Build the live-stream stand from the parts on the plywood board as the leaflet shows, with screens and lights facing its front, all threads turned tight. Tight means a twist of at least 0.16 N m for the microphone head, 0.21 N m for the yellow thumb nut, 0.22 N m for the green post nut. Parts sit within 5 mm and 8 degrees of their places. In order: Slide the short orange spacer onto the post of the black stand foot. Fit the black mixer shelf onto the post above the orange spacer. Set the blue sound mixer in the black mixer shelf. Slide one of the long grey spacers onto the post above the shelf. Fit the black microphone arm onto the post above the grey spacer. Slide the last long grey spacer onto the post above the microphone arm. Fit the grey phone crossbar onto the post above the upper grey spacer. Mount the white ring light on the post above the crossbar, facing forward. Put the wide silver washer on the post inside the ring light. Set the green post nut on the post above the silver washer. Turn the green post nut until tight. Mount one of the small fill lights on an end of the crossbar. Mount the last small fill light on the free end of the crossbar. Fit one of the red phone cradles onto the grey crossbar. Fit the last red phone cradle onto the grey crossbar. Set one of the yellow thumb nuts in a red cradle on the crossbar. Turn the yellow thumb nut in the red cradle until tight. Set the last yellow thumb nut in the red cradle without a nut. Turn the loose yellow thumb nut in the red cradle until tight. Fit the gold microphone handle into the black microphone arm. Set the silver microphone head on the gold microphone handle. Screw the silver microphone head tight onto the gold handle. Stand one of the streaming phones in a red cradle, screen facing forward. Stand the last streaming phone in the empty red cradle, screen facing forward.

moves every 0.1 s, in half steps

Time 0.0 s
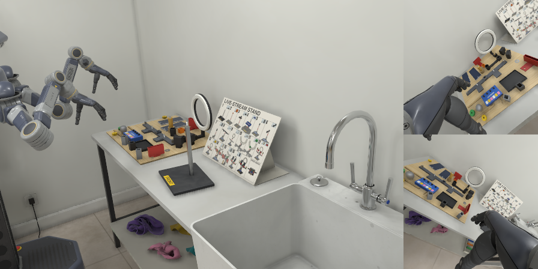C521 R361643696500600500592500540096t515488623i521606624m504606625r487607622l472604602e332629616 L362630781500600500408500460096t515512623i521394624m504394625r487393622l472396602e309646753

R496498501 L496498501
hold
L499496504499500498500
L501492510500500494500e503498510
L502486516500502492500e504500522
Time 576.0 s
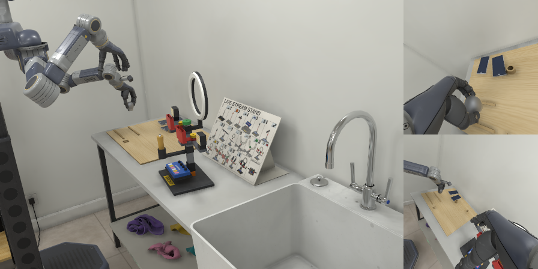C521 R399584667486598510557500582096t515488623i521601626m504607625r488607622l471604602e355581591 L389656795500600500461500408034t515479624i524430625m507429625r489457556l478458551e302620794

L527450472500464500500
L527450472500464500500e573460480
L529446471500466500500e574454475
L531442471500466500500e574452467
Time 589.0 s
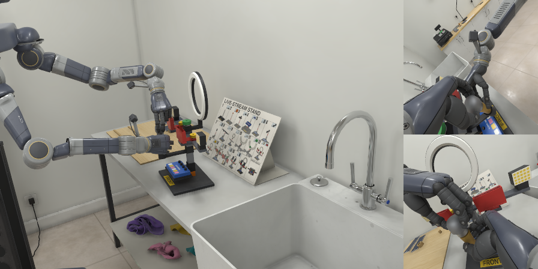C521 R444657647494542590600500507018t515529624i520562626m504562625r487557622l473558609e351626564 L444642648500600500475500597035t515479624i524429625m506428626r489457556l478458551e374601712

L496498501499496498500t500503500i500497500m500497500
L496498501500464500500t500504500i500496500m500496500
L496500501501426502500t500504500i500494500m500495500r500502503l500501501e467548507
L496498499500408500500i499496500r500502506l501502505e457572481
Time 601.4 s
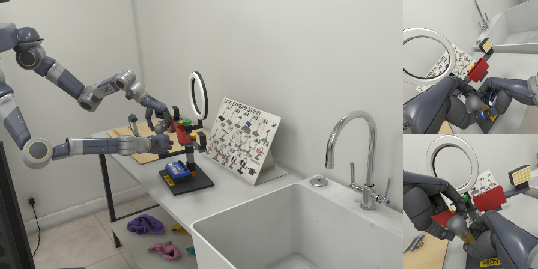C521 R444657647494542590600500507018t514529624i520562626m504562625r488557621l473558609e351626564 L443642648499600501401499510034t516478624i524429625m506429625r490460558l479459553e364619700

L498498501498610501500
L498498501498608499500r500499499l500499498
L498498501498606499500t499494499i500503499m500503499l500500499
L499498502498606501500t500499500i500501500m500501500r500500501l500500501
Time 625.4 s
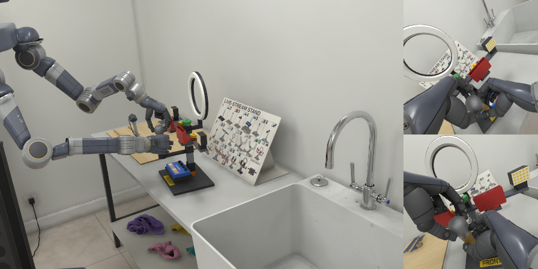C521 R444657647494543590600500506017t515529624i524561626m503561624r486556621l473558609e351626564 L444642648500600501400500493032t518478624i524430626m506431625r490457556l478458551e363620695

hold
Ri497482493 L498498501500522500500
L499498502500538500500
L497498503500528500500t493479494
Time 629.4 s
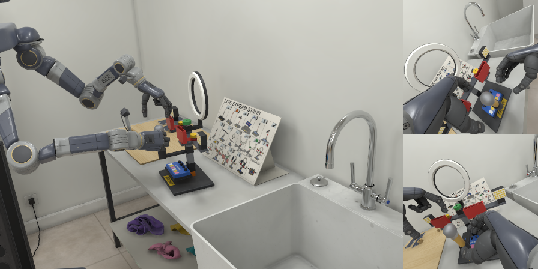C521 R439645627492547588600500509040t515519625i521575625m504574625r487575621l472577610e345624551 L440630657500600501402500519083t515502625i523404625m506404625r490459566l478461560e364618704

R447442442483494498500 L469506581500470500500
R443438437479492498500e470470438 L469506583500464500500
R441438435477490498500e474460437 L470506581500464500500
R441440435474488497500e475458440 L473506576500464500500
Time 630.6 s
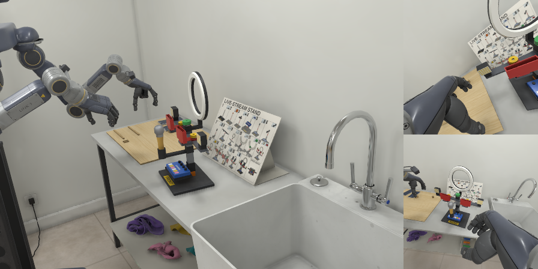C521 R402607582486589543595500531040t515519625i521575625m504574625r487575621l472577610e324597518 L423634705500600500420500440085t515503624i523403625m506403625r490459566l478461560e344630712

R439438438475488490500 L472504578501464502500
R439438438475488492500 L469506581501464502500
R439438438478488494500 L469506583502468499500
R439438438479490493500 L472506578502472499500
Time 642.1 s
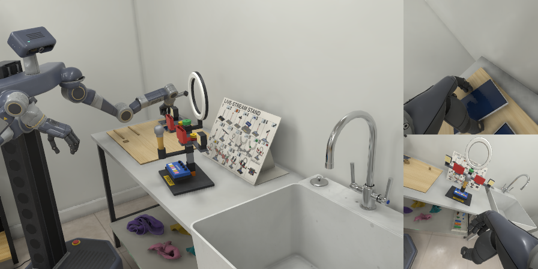C521 R361639601497598517598500517040t515519625i521575625m504574625r487575621l472577610e277636578 L436701850500600501539501408075t515499624i523411625m506406625r490459566l478461560e379666787

Li500506500m500505500
Lt500495500i500506500m500505500
Lt500501500i500501500m500505500
Lt500501500m500505500
Lm500505500
Lt500499500m500505501
Lm500505501
Lm500505501
L499506498
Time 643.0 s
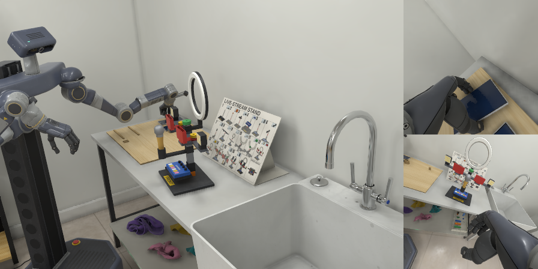C521 R361639601497598517598500517040t515519625i521575625m504574625r487575621l472577610e277636578 L436701850500600501539501408071t515498624i523414625m506411625r490459566l478461560e379666787

Lm500505500
hold
Lm500505500
Lm500505500
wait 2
Lt500498500i500501500m500500501
Lt500493500i500503500m500502500r500500499l501500499
Lt501489500i500506500m500505500r500500497l501500497
Lt501489501m500506500
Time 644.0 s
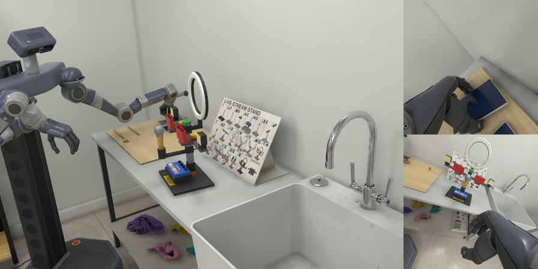C521 R361639601497598517598500517040t515519625i521575625m504574625r487575621l472577610e277636578 L436701850500600501539501408068t515496624i523414625m506413625r490459565l479461559e379665787

Lt501489500i500507500m500507499r500500497
Lr500500497l501499497
Li500507500m500507500
Lr500500497
Lr500500497l500500498
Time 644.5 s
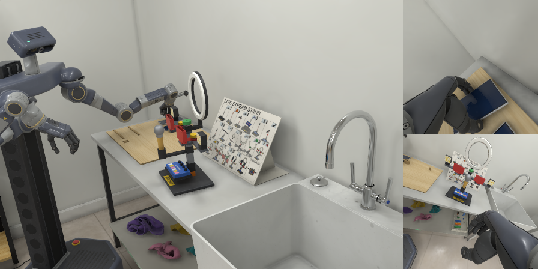C521 R361639601497598517598500517040t515519625i521575625m504574625r487575621l472577610e277636578 L436701850500600501539501408067t515496624i524415625m507414625r490460560l479460555e379665787

L498504499
L498494499m500506500r500499497l500500498
L498480499
L498466494498504501500
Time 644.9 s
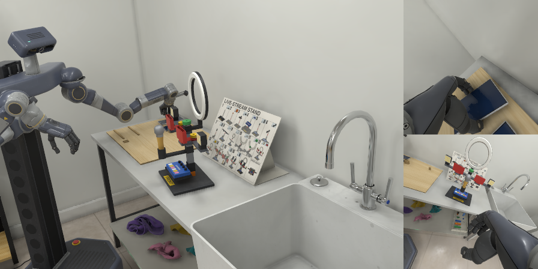C521 R362639601497598517598500517040t515519625i521575625m504574625r487575621l472577610e277636578 L436700849500600500539500408067t515497624i524415625m507415625r490459557l479460552e379665787

L500460485499510502500t500488500i499506500r499499499l500499499
L501460475498514507500
L502462462498518509500
L503466451496522509500r500498499l500499499
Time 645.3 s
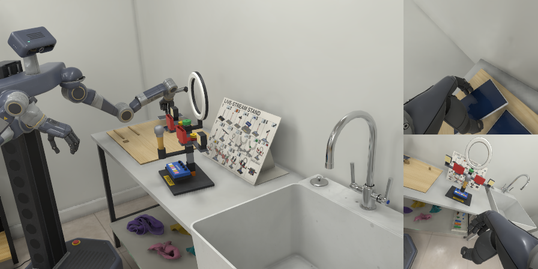C521 R361639601497598517598500517040t515519625i521575625m504574625r487575621l472577610e277636578 L437692844495600499530501405067t515497624i524415625m507415625r490458556l478459552e380666786

L505470443497526513500
L506474438498530515500
L505478436498532515500
L504480439498532515500
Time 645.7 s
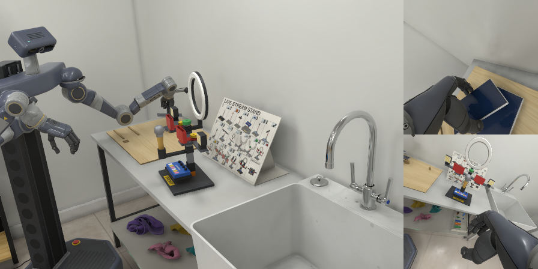C521 R362639601497598517598500517040t515519625i521575625m504574625r487575621l472577610e277636578 L438686831485599500508501400067t515497624i524415625m507415625r490457556l478459551e379668783

L504484441498532517500
L505484445500532516500
L505484445502532516500
L504484445502532516500
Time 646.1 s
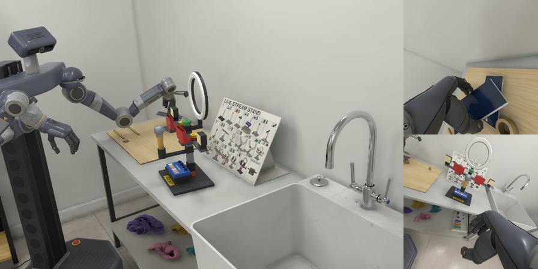C521 R362639601497598517598500517040t515519625i521575625m504574625r487575621l472577610e277636578 L439683818473596506483501401067t515497624i524415625m507415625r490457556l478459551e379670780

L504486447502532514500e501504496
L504486447504532513500
L504486447506530515500
L504484447506532515500
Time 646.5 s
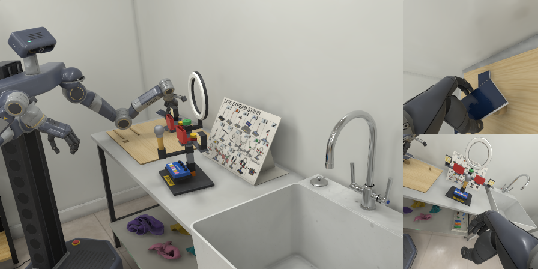C521 R362639601497598517598500517040t515519625i521575625m504574625r487575621l472577610e277636578 L440680806465592517459501409067t515497624i524415625m507415625r490457556l478459551e380672778

L504486445506532513500
L504486445508532512500e503510474
L504484445510532512500e505512465
L503484443510532512500e505512465
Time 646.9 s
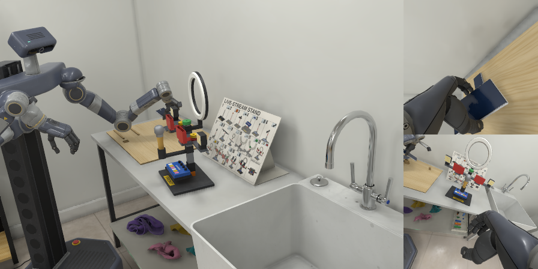C521 R362639601497598517598500517040t515519625i521575625m504574625r487575621l472577610e277636578 L441677795462587532438502422067t515497624i524415625m507415625r490457556l478459551e380674773

L502486441510532512500e503510466
L502484439511532511500e504510468
L501484437513532509500e504508468
L502484433513530509500e504508468
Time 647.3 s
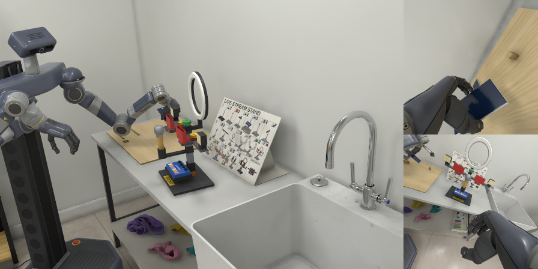C521 R362639601497598517598500517040t515519625i521575625m504574625r487575621l472577610e277636578 L442674782465580549420502440067t515497624i524415625m507415625r490457556l478459551e380676766

L504482431513530509500e505504465
L503482429512530507500e506504461
L502482431510526506500e506502461
L501486444507518504500e505500465
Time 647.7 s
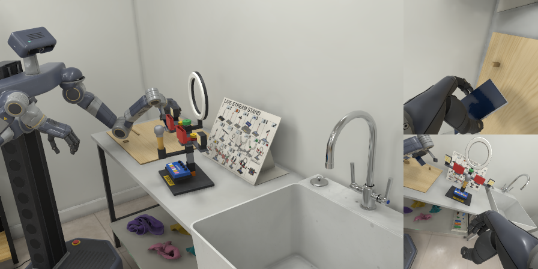C521 R362639601497598517598500517040t515519625i521575625m504574625r487575621l472577610e277636578 L443670766473573563409502459067t515496624i524415625m507415625r490457556l478459551e381677758

L501488460505512503500e505498474
L499494482
hold
L499498502
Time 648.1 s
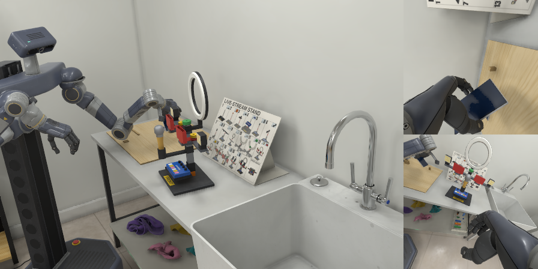C521 R362639601497598517598500517040t515519625i521575625m504574625r487575621l472577610e277636578 L444668761476571566407501464067t515496624i524415625m507415625r490457556l478459551e382677754

hold
hold
R499494502 L498494501
R499484502e502484499 L498484501e499486498
R499474502e500474500 L499474502e499474498
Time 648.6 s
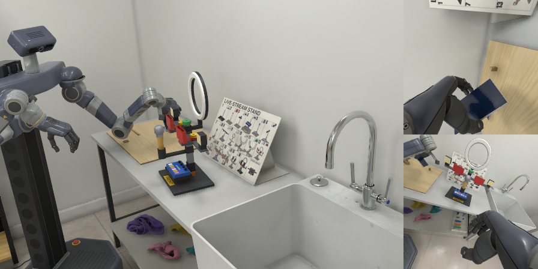C521 R362637601497598517598500517040t515519625i521575625m504574625r487575621l472577610e277634578 L444666761476571566407501464067t515496624i524415625m507415625r490457556l478459551e382676754

R496466501e500466500 L499464502e500464500
R496458501e504460499 L499458502e502460499
R499448502e505452496 L498448501e506454498
R499450502e505454496 L498450501e504456499
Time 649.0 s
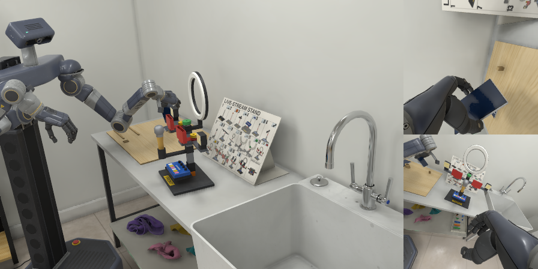C521 R362627601497598517598500518040t515519625i521575625m504574625r487575621l472577610e277625578 L444656761476571566407501464067t515496624i524415625m507415625r490457556l478459551e383667754

R499456502e504458499 L499456502e502458499
R499460502e502460499 L499460502e500460500
R499458502e502460499 L499460502e500460500
R496458501e502460499 L498458501e500458500
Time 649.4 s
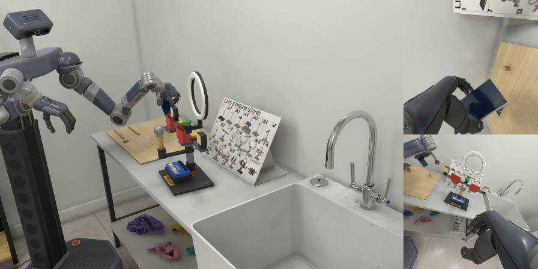C521 R362618601497598517598500518040t515519625i521575625m504574625r487575621l472577610e277616578 L444647761476571566407501464067t515496624i524415625m507415625r490457556l478459551e383658754

R496456501e502458499 L496456501e500458500
R499460502e502458499 L497458503e500460500
R499458502e502458499 L499458502e500460500
R499456502e502458499 L499456502e502458499
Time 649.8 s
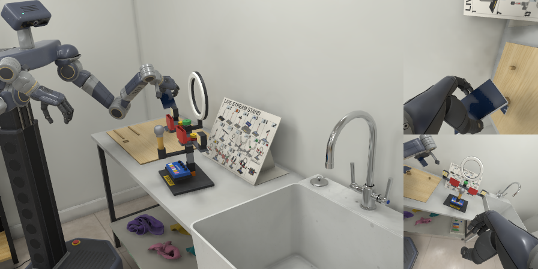C521 R362609601497598517598500517040t515519625i521575625m504574625r487575621l472577610e277607578 L444638761476571566407501464067t515496624i524415625m507415625r490457556l478459551e383649754

R499458502e502460499 L498458501e500458500
R499460502e502460499 L498460501e500458500
R496460501e502460499 L499460502e500458500
R496456501e502458499 L499456502e502458499
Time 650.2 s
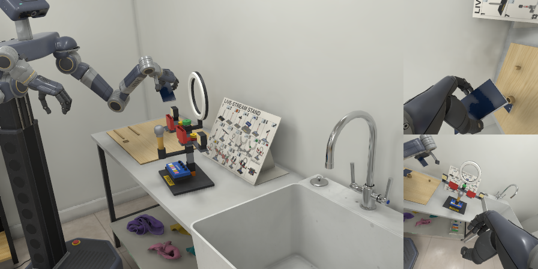C521 R361600601497598517598500517040t515519625i521575625m504574625r487575621l472577610e277598578 L444629761475571566407501464067t515496624i524415625m507415625r490457556l478459551e383639754

R499458502e502458499 L498456501e502458499
R499458502e502458499 L498458501e500460500
R497458503e502460499 L499458502e500460500
R497460503e502460499 L497460503e500460500
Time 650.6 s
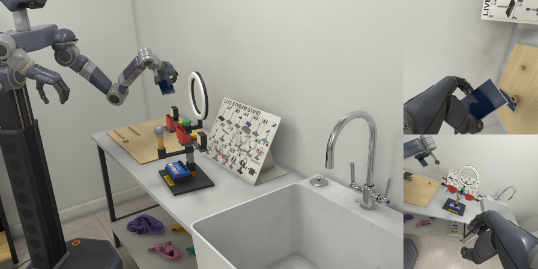C521 R361590601497598517598500518040t515519625i521575625m504574625r487575621l472577610e277589578 L444620761476571566407501464067t515496624i524415625m507415625r490457556l478459551e383630754

R499460502e502460499 L497460503e500460500
R498464501e502464499 L498464501e498462499
R499472502e499470502 L498472501e496466499
R497484503e499480502 L498482501e496478501
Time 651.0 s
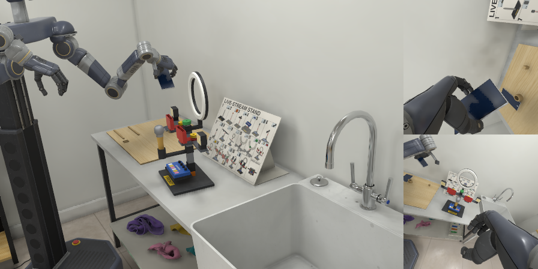C521 R362584601497598517598500517040t515519625i521575625m504574625r487575621l472577610e277581578 L444613761475571566407501464067t515496624i524415625m507415625r490457556l478459551e382622754

hold
hold
R499496502
L499496502
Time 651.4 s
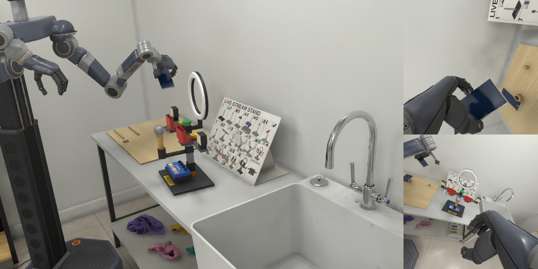C521 R362584601497598517598500517040t515519625i521575625m504574625r487575621l472577610e277580579 L444613761475571566407501464067t515496624i524415625m507415625r490457556l478459551e382621754

hold
L498498499502502499500
L498498484502506501500e497504482
L501500466504510501500e495508466
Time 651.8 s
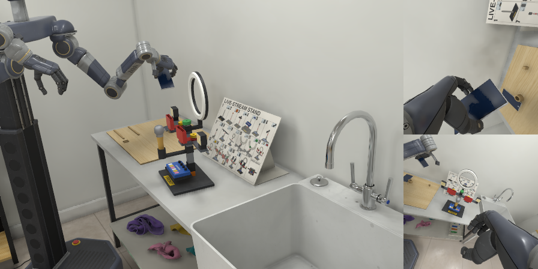C521 R362583601497598517598500517040t515519625i521575625m504574625r487575621l472577610e277580578 L444613758477570567406501467067t515496624i524415625m507415625r490457556l478459551e382622753

L500502448509518502500e488510458
L499502438511524503500e482514451
L498502434513528503500e482514457
L498502434515530502500e485512475
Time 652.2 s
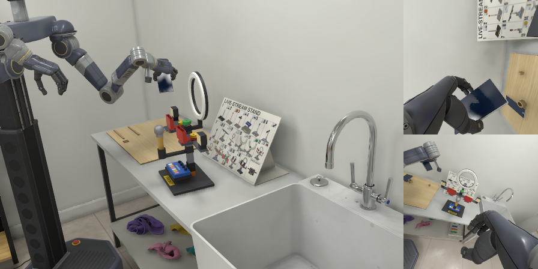C521 R362584600497598517598500517040t515519625i521575625m504574625r487575621l472577610e277580578 L445613744489563577401502485067t515496624i524415625m507415625r490457556l478459551e378625743

L498502440515532502500
L497502445515532502500
L498504447515530500500
L496502449514530498500
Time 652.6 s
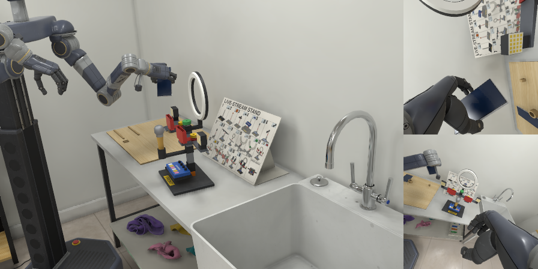C521 R362583601497598517598500517040t515519625i521575625m504574625r487575621l472577610e277580578 L446614732508553584400501509067t515496624i524415625m507415625r490457556l478459551e375627741

L497502451516532498500
L497502453515532496500
L496502455513532496500
L497502457513532496500
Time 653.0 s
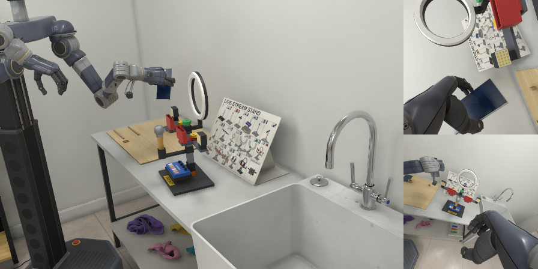C521 R362583600497598517598500517040t515519625i521575625m504574625r487575621l472577610e277580578 L446614721531543585406501534067t515496624i524415625m507415625r490457556l478459551e371630742

L497504457513530494500
L498502457512530492500
L498502457514532492500
L497502459512532492500
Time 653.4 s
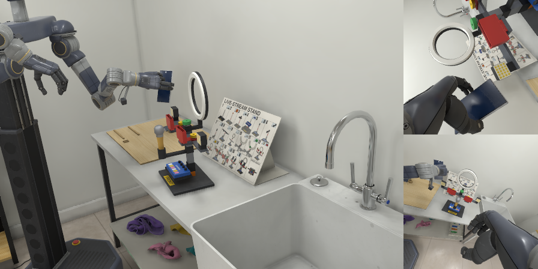C521 R362583600497598517598500517040t515519625i521575625m504574625r487575621l472577610e277580578 L447615710552532579417501555067t515496624i524415625m507415625r490457556l478459551e367632744

L497502459512532492500
L498502457512532490500
L498502455511532489500
L498502455509530489500
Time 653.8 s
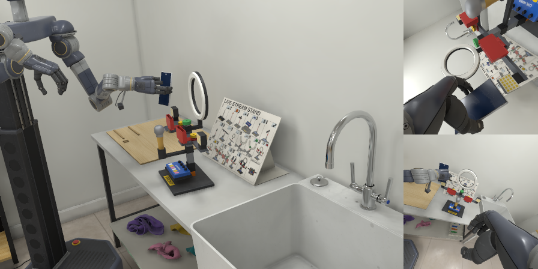C521 R362583601497598517598500517040t515519625i521575625m504574625r487575621l472577610e277580578 L448615699572521566432501574067t515496624i524415625m507415625r490457556l478459551e362635747

L499502452509530489500
L501502450509532487500
L500504446509532487500
L501506444507532488500
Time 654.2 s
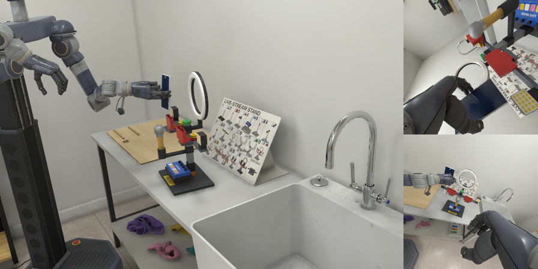C521 R362583600497598517598500517040t515519625i521575625m504574625r487575621l472577610e277580578 L449616686587509548452500587067t515496624i524415625m507415625r490457556l478459551e359636749

L503506443507530488500e507496509
L502508448505524488500e512494505
L501510460502518491500
L501512473501512496500
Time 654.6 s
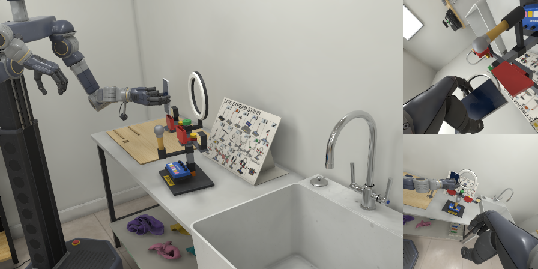C521 R362583600497598517598500517040t515519625i521575625m504574625r487575621l472577610e277580578 L450618675594501533467500594067t515496624i524415625m507415625r490457556l478459551e360636750

L499506488501506498500
hold
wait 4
L499498504
hold
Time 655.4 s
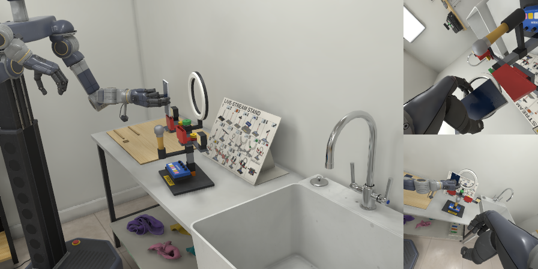C521 R362583600497598517598500517040t515519625i521575625m504574625r487575621l472577610e277580578 L450618674595500532468500595067t515496624i524415625m507415625r490457556l478459551e361635750

hold
hold
L499500502499502498500
L501502502501504498500
L502504501501504498500
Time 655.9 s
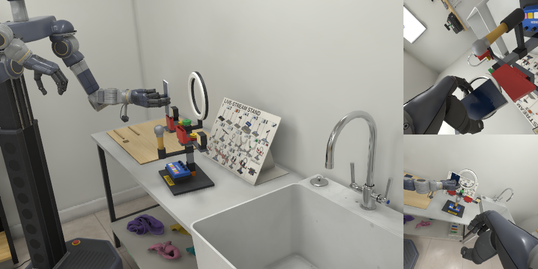C521 R362583600497598517598500517040t515519625i521575625m504574625r487575621l472577610e277580578 L450619674595500531469500595067t515496624i524415625m507415625r490457556l478459551e360636750

L502504499501504498500
L500502500501502498500
L499500502
hold
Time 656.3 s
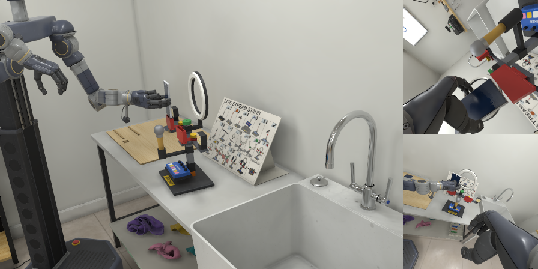C521 R362583600497598517598500517040t515519625i521575625m504574625r487575621l472577610e277580578 L451620673596498529471499596067t515496624i524415625m507415625r490457556l478459551e360636751

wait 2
L499498504
hold
L499502504
L499506504t499488500i500506500m499506498
L499510502
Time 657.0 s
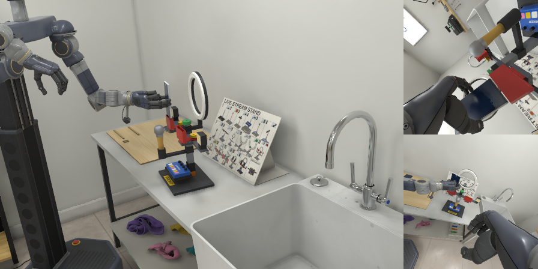C521 R362583600497598517598500517040t515519625i521575625m504574625r487575621l472577610e277580578 L451621673596498529471499596067t515497624i524415625m507415625r490457556l478459551e359636751

L497512503
L497512503
L499514502
L501518502
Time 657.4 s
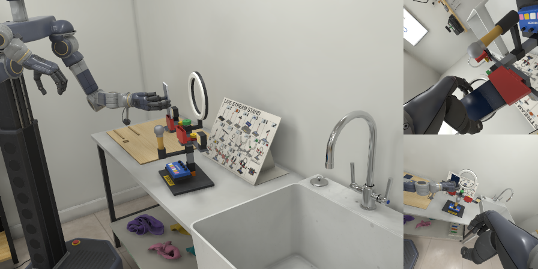C521 R361583601497598517598500517040t515519625i521575625m504574625r487575621l472577610e277580578 L450622673596497529471500596067t513497624i523415625m505415624r490457556l478459551e358636751

L501520502t503487501
L501520502
L501520502t508487501m501505500
L499520502
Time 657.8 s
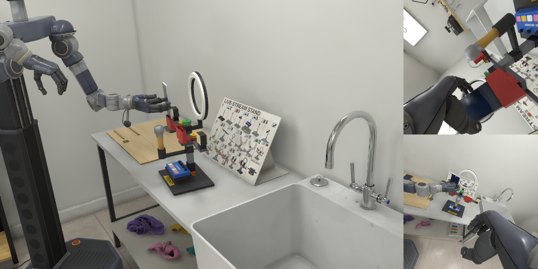C521 R361583601497598517598500517040t515519625i521575625m504574625r487575621l472577610e277580578 L451625673596497529471500596067t510497624i523415625m505415624r490457556l478459551e358636751

L499520502
L501518504
L501520504
L501522504
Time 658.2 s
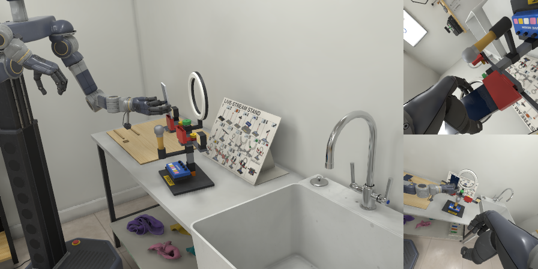C521 R361583601497598517598500517040t515519625i521575625m504574625r487575621l472577610e277580578 L451627673596497529471500596067t512497624i523416625m506415625r490457556l478459551e357637751

L499522504
L499524502
L501522502t507487501
L501516504
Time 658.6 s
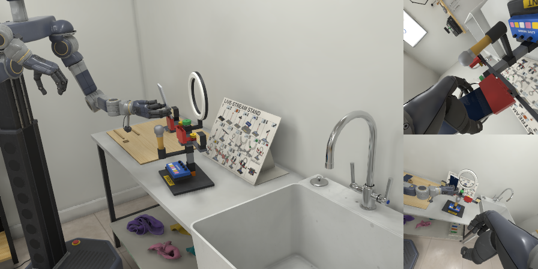C521 R361583601497598517598500517040t515519625i521575625m504574625r487575621l472577610e277580578 L450630673596497529471500596067t513497624i523416625m506416625r490457556l478459551e356637751

hold
hold
hold
L503496503
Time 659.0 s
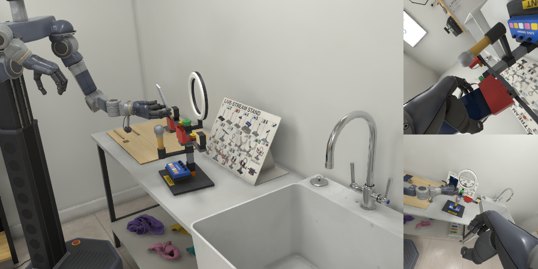C521 R361583601497598517598500517040t515519625i521575625m504574625r487575621l472577610e277580578 L450631673596497529471500596067t514497624i523416625m506416625r490457556l478459551e356637751

L501482504
L501466504
L499454502t501487500i499506500
L497450503t497487500
